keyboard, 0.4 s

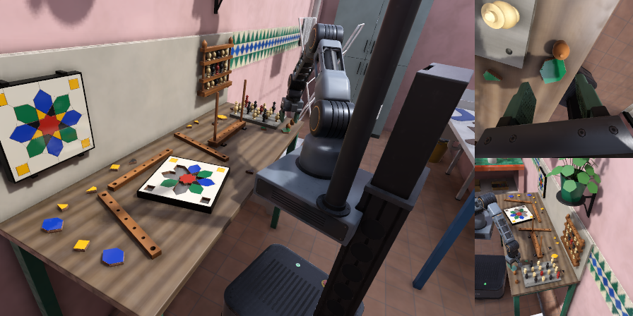R 307 491 1286, 0 100 1, 100 0 9, 59. Base. Camera 561, 5 50 87, 100 -10 0

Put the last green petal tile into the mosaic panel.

> a1 f19 e19
